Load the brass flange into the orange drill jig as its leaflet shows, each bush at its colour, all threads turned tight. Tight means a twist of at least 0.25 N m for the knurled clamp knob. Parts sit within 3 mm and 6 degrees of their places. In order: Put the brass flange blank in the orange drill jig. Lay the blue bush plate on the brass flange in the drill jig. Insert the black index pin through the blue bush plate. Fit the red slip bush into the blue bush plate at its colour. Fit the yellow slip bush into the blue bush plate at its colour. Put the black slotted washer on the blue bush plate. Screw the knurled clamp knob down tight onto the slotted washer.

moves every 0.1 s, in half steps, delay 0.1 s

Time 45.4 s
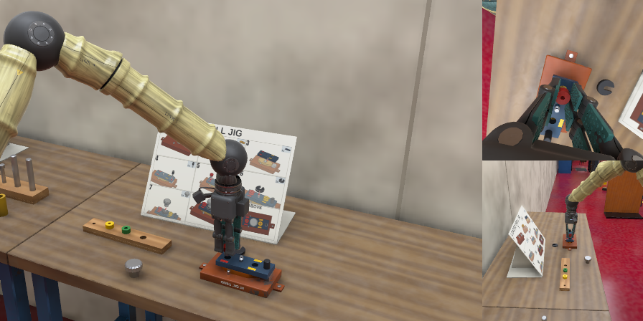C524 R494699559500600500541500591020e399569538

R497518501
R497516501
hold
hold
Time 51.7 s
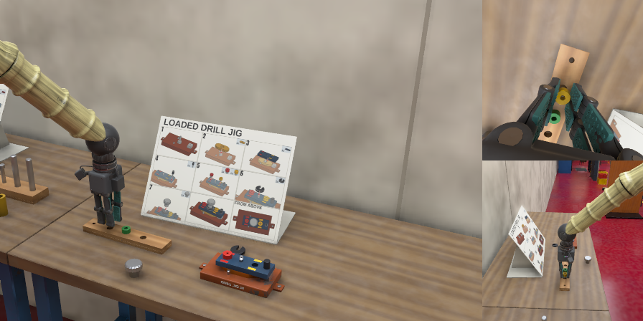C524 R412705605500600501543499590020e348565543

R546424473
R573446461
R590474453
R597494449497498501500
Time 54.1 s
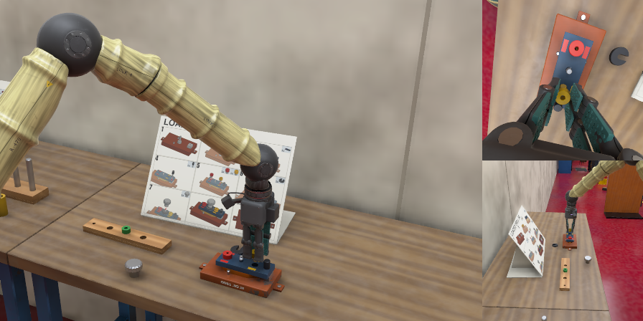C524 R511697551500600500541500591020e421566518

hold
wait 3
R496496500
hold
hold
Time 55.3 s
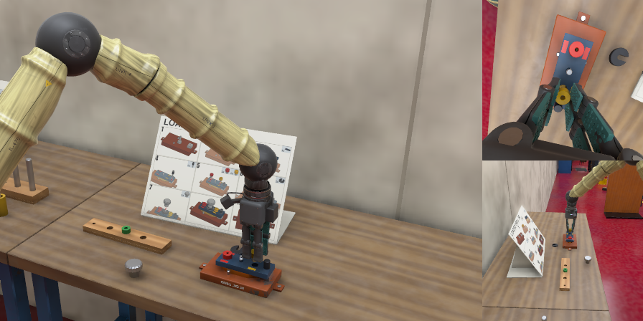C524 R511697551500600500541500591020e421566518

R498516499
R498516499
R500514500
R496516500
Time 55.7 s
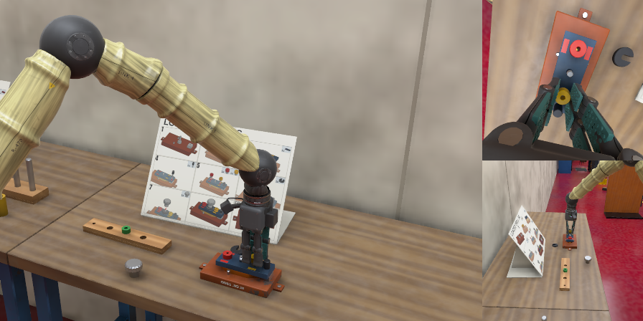C524 R511701552500600500541500591020e422567519

R496512500
hold
hold
R496500500500500500513
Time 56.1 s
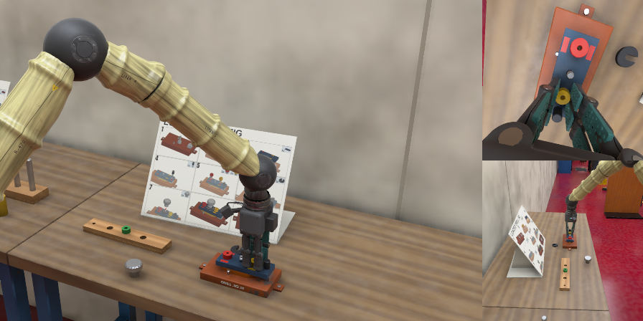C524 R511703552500600500541500591020e423568520

hold
hold
hold
R500498500
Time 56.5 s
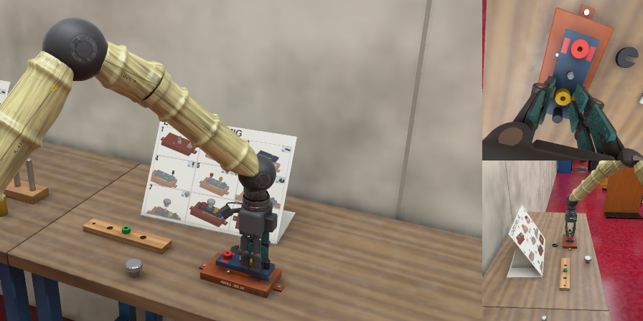C524 R511703551500600500541500591033e423568520

R500490500
R499478502500500500526
R496464507
R493454515
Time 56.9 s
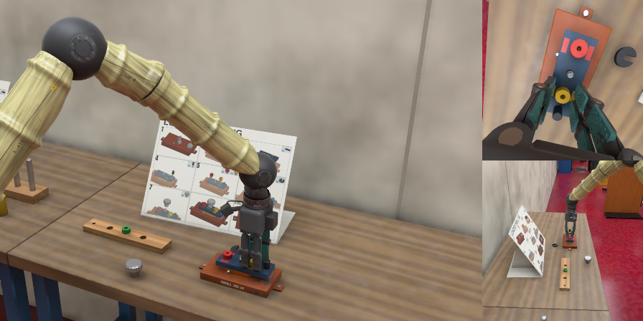C524 R511702552500600500541500591034e423568519

R485460542
R476472570500498500500
R471486586
R470496590500498500500
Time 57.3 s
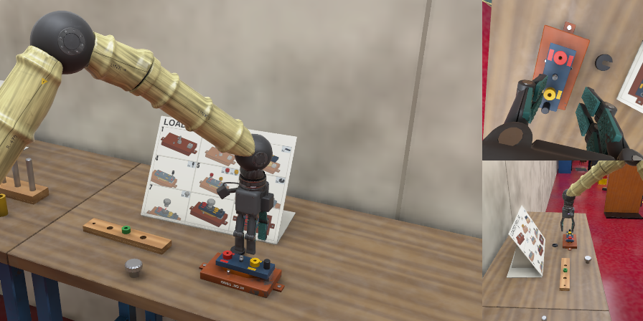C524 R508693561500600500541500591059e417566522

R471510589500496500500
R474524581
R481540559500498500500
R486548536
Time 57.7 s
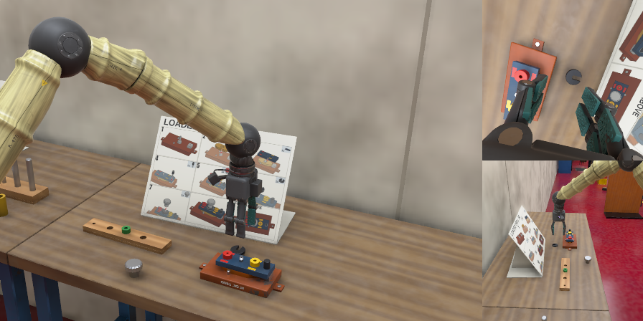C524 R502696580500600500539500592059e413572533

R493540515
R498524503503498499500
R498510499
hold
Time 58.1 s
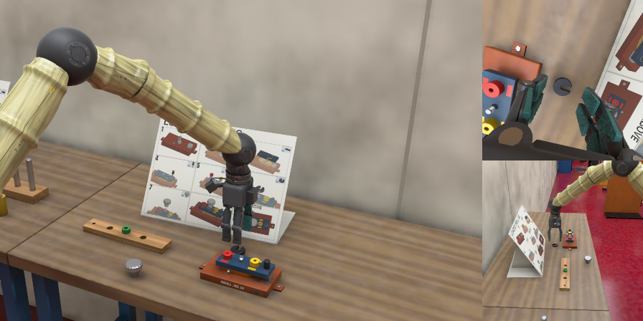C524 R500704585500600500538500592059e414576537

hold
hold
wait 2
R501498498
hold
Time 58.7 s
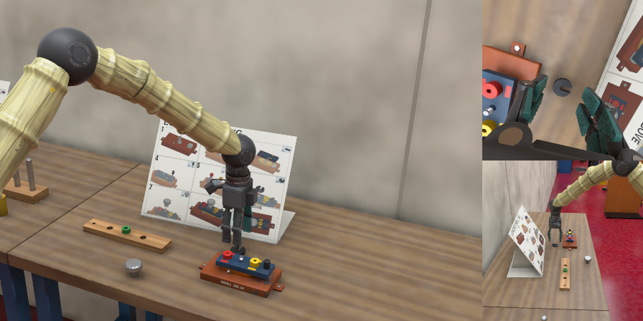C524 R500705585500600500538500593059e414576537

hold
hold
R500510500
R501522498
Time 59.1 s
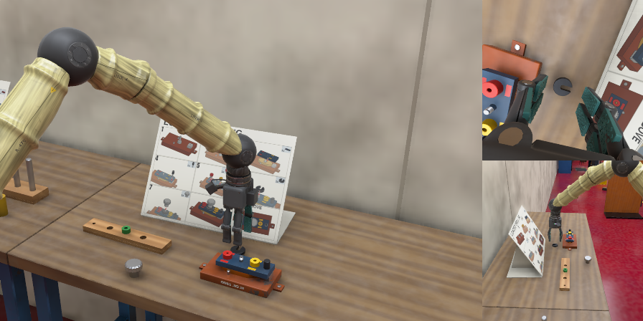C524 R500705585500600500538500593059e415576537

R502536497
R501544498500502500500
R500538500
R499526502
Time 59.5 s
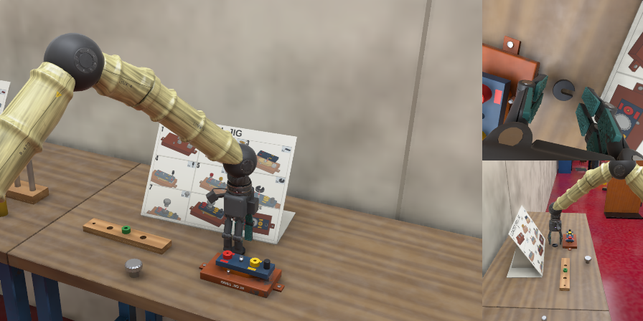C524 R501712584500600500538500592059e417580538

R497512501
R498502499
hold
R500498500500500500460
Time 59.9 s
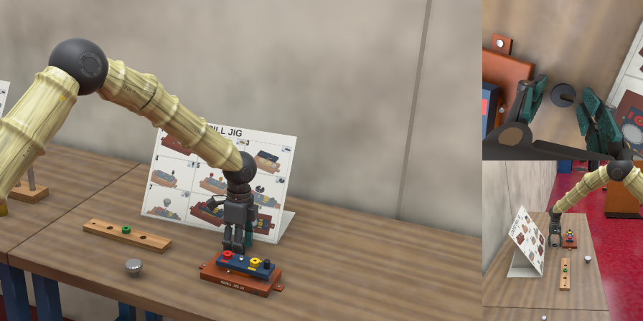C524 R501716584500600500539500592059e418582540

R500498500500500500460
R498498499500500500460
R498498499500500500460
hold
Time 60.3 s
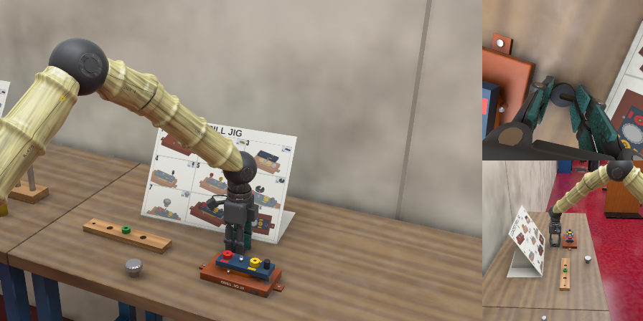C524 R501716584500600500539500592037e419582539

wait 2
R498490499
R498478499
R498460499
R498444499e478478493
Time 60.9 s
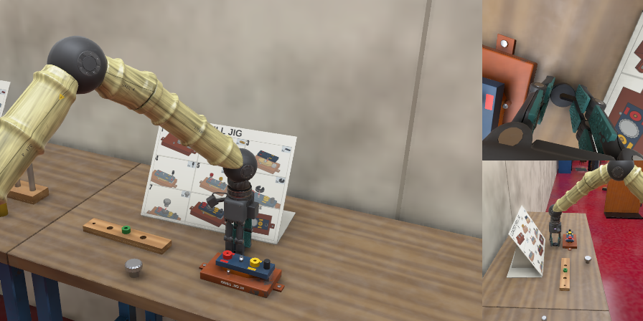C524 R501713584500600500539500592037e418581539

R498430492
R500420478
R500430452500502500500
R502448427
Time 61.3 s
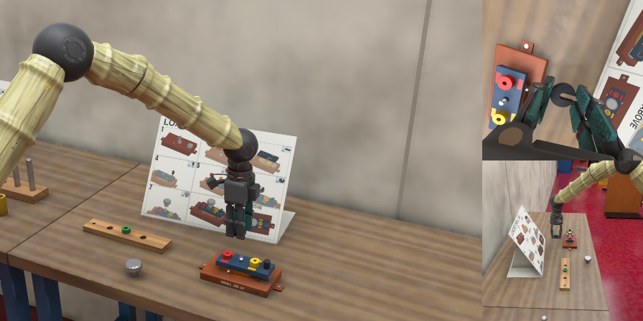C524 R501698581500600500539499592037e413574535

R505472415500502500500
R505492411497502501500
R505508422497502501500
R503514440
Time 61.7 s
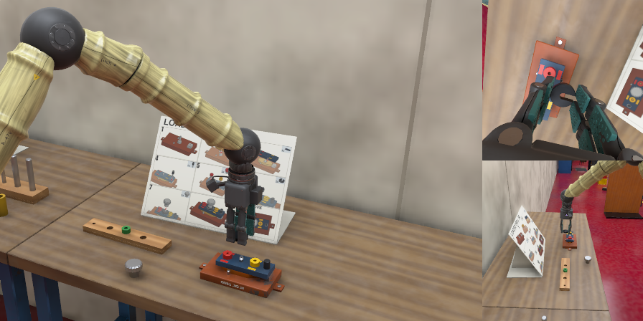C524 R502693562500600500540500592037e412565524

R501514462500502500500
R500512481
R497508493
R498502499
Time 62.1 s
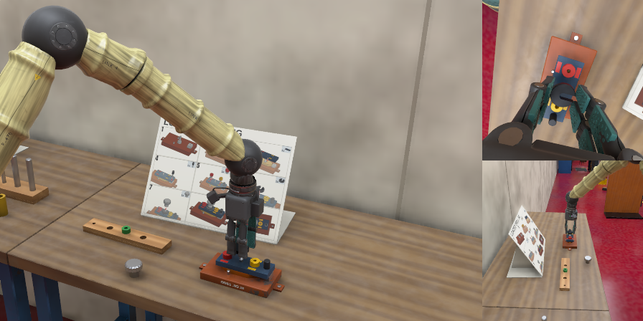C524 R503696555500600500541500591037e414563520

hold
hold
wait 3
R499498502
hold
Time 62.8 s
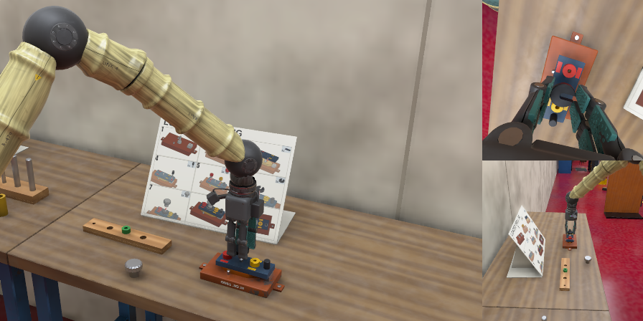C524 R503696555500600500541500591037e415564521

R497500501
hold
hold
R498504499
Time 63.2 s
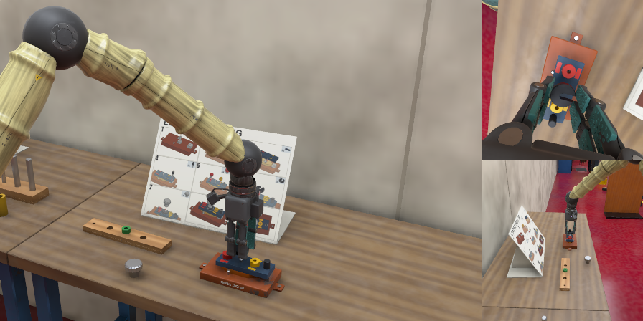C524 R503697556500600500541500591037e415564521

R498510499500502500500
R500514500
R500516500
R498516499
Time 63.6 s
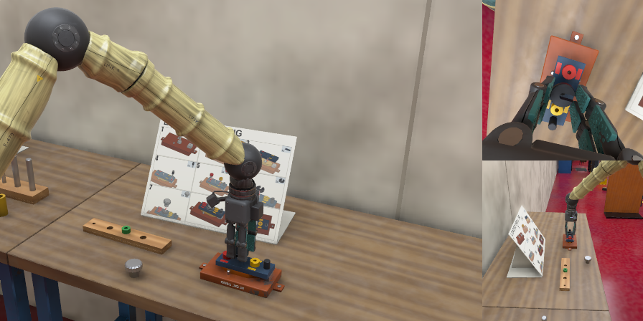C524 R503699556500600500542500591037e415565521

R498516499
R497516501
R497512501
R497506501
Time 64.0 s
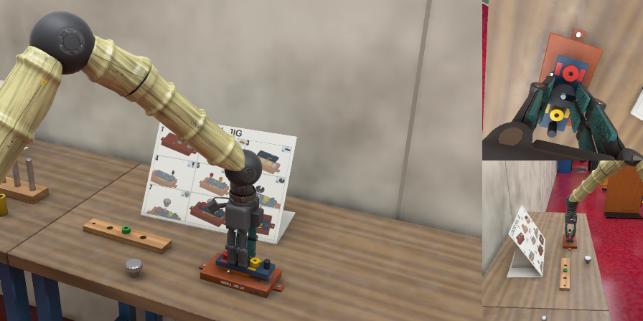C524 R503703555500600500542500591037e417566522

hold
hold
R497500501500500500514
hold
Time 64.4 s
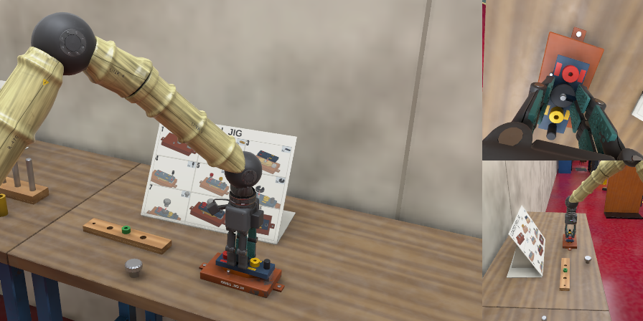C524 R503703555500600500542500591037e418567523

hold
hold
hold
hold
R498488499
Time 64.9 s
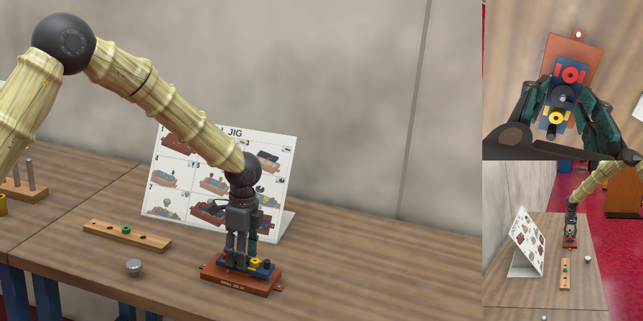C524 R503704555500600500542500591051e417567523

R496476500500498500512
R488460500500492500500
R474452500500480500500
R442460501498460499500
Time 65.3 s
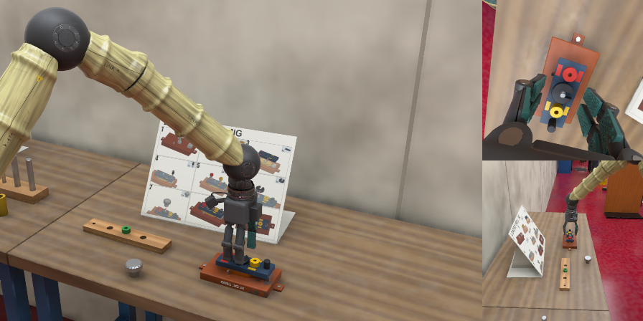C524 R501698556500600500538500593063e415564521

R412474500498442499500
R396488502500436500500
R392496502499434502500
R394500503499434502500
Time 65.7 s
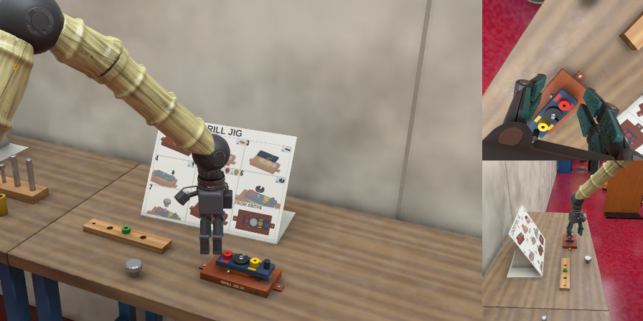C524 R482693556501600500495500600063e407554512

R392500502499432502500
R393498500500434500500
R392498502500434500500
R395502504499432502500
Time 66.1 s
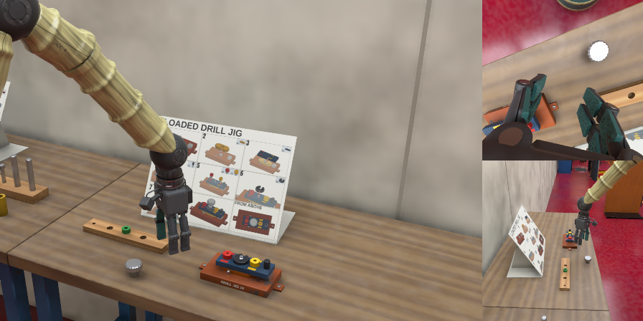C524 R458693556501600500446500584063e400546501

R401510503499432502500
R419524500499436502500
R441534500499442502500
R466534502501458503500
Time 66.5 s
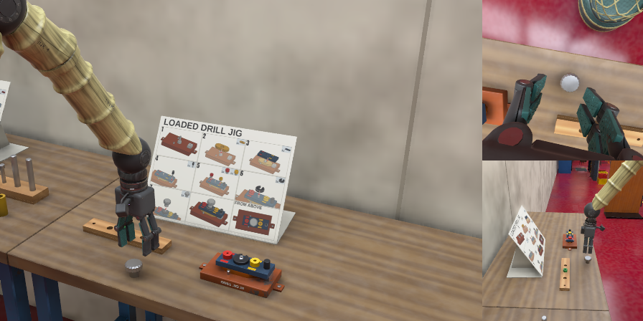C524 R438697556501600500412501548063e397543495

R487526501501476503500
R496514500499490502500
R497504501500498500500
hold
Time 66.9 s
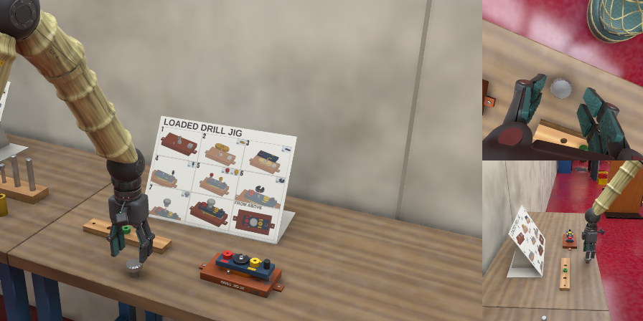C524 R436701557500600500405500532063e402545495

hold
hold
hold
R500510500
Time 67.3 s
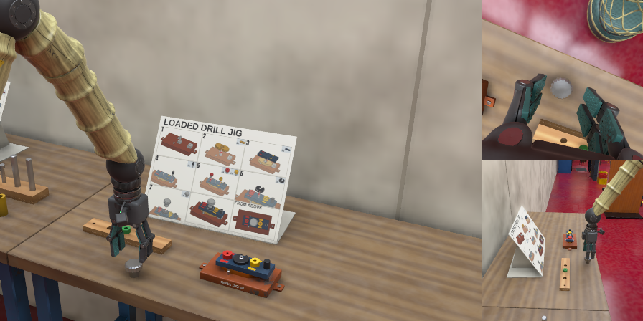C524 R436701556500600500405500533063e402545495

R501522498
R503536499
R503542499500498500500
R500538500
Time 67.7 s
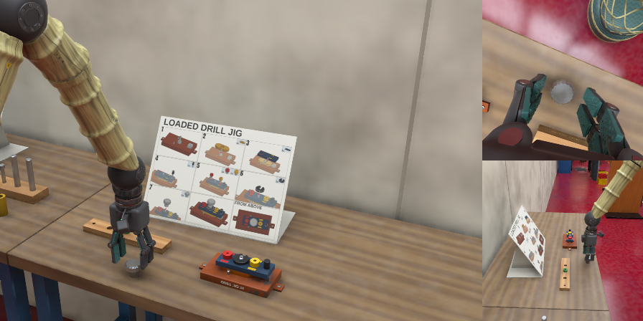C524 R436707556500600500405500533063e404547499

R498526499
R498512499
hold
hold
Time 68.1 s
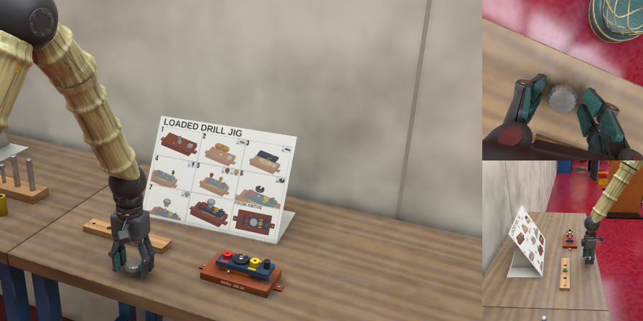C524 R436712556500600500405500532063e407550503

R500500500500500500460
R500500500500500500460
R500498500500500500460
R500498500500500500460
R499498502500500500490
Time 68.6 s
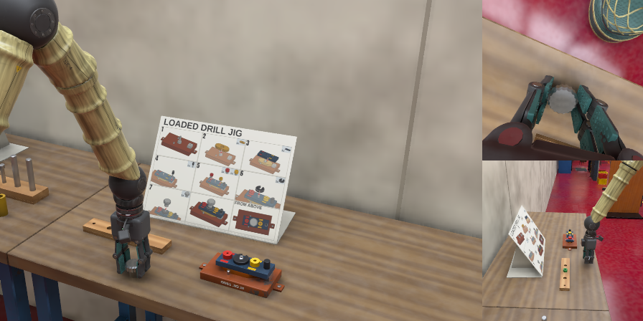C524 R436712556500600500405500532041e407550503

R497498501500500500490
R498498499500500500490
hold
hold
hold
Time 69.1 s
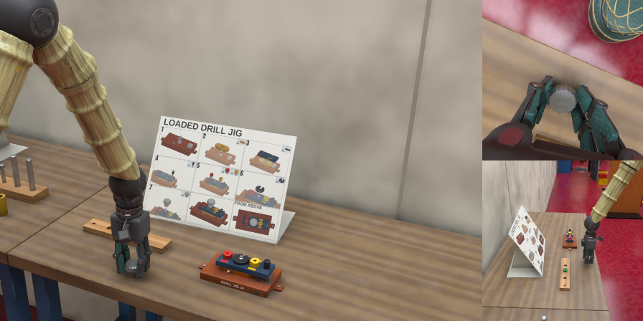C524 R436712556500600500405500532041e407550503

hold
R500488500
R500476500
R498456499500494500500
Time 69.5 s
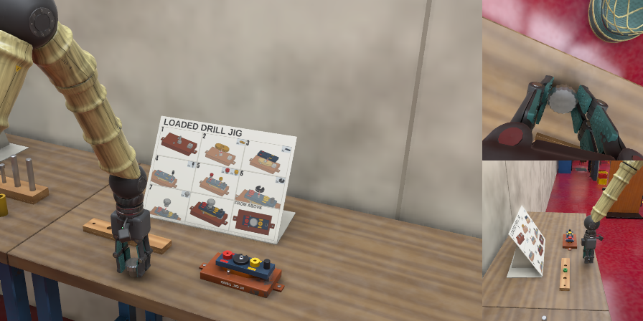C524 R436711556500600500405500532041e407550503

R500438500500486500500
R513424499500470500500
R529422500500456500500
R548438500500444500500
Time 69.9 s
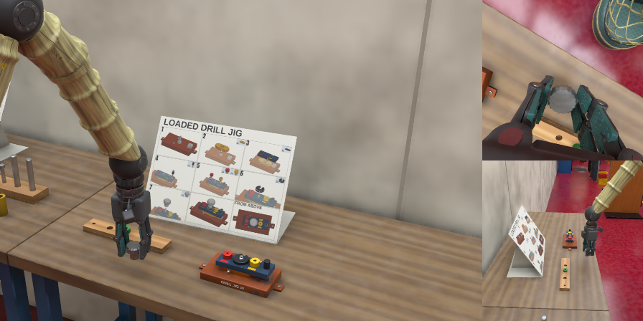C524 R438697556500600500401500516041e405545492

R562460500500436500500
R569480500498434499500e561520461
R575492498498434499500e543518485
R574496500499434497500e538520493
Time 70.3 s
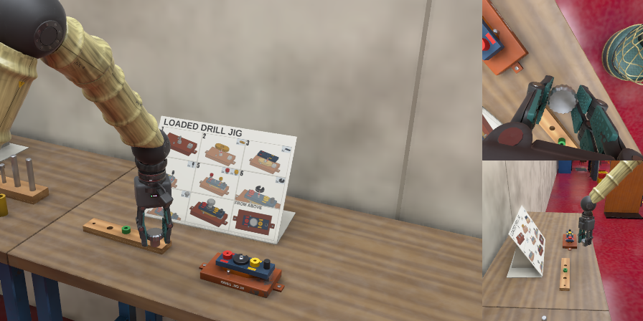C524 R452689556500600500405500468041e418547477

R574498500501434498500e538522493
R576498497500434500500e539522494
R578498498500434500500e541524491
R574498500501434498500e541526491
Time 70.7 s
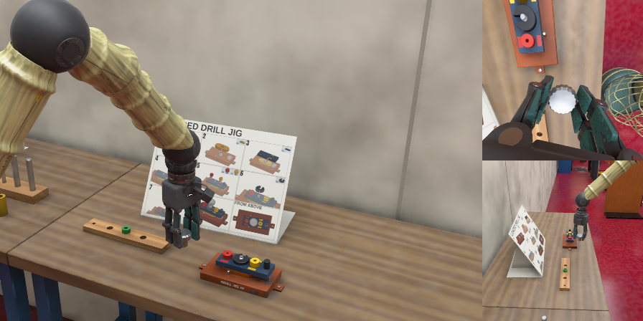C524 R469689556499600500433499426041e427552475

R574498500501432498500e541528491
R575498498499434497500e540528493
R575498498499434497500e541532491
R572500499501434498500e543534489
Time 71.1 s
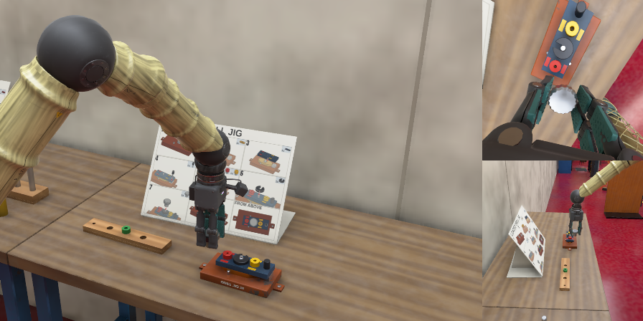C524 R486690556500600500478500402041e437558473

R566504497500434500500e543534489
R556510498500438500500e541534491
R543514499501446498500e533532493
R525514502501462498500e515516507
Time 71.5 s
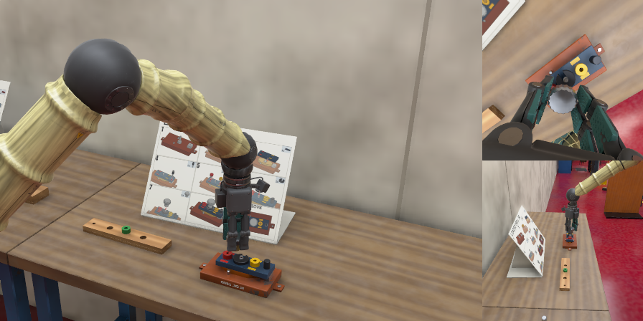C524 R500692555499600500526500404041e447566470

R507510500499476497500e497500519
R498504499499488497500e493496515
hold
hold
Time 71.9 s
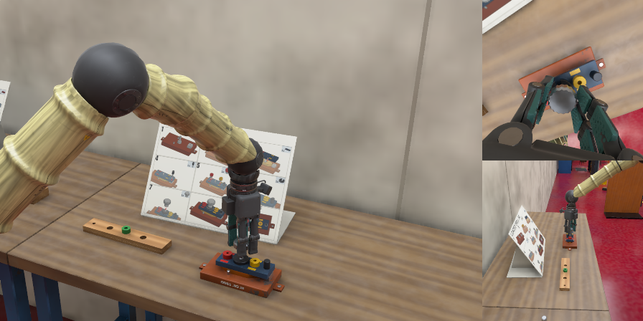C524 R503695555500600500542500409041e448568472

hold
hold
hold
hold
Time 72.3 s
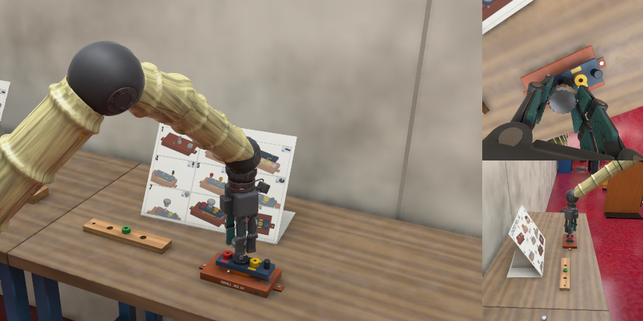C524 R502694556501600500541500409041e448568472

R503502499
R500498500
hold
hold
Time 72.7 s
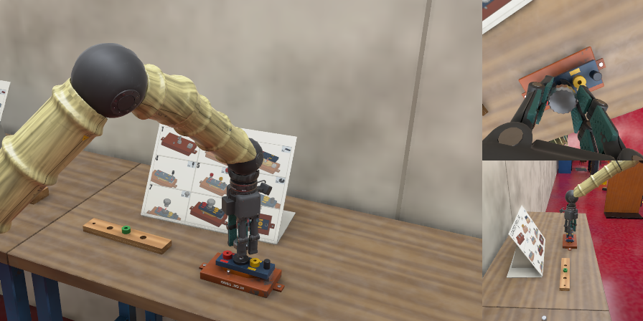C524 R503695555500600500541500409041e448568472

hold
R497504501
R499510502
R499514502
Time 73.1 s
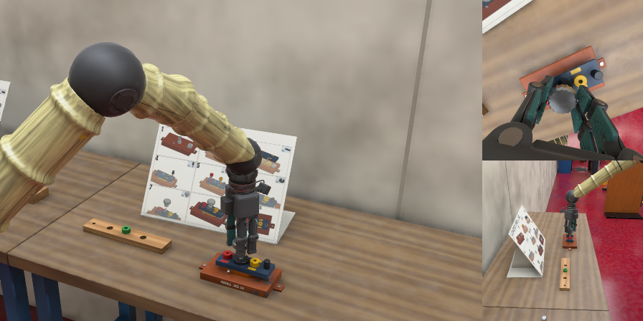C524 R503695556500600500541500409041e448568472

R497510501
hold
R497502501
hold
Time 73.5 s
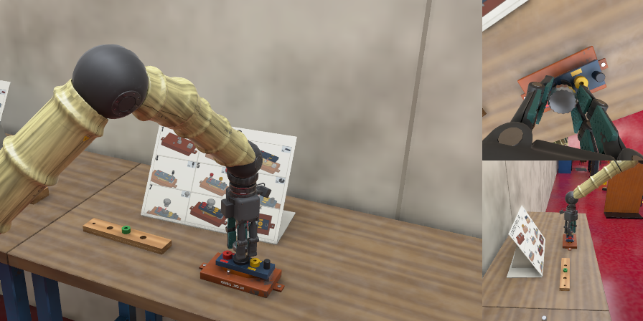C524 R503697556500600500541500409041e449569473

hold
R497502498500536500500e468478546
R497502501500576500500e442464579
R496502502500596500500
R497502501500604500500e444480580
